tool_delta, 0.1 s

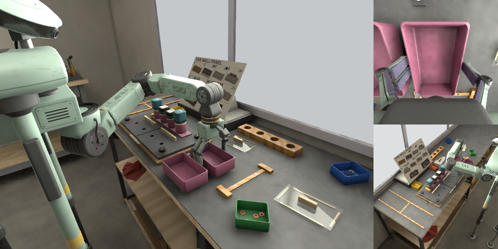R 60 471 720, 0 100 0, 84 0 54, 112. Base. Camera 514, -3 42 91, 100 7 0

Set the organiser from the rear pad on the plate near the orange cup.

R500500500500500500482 B500500500
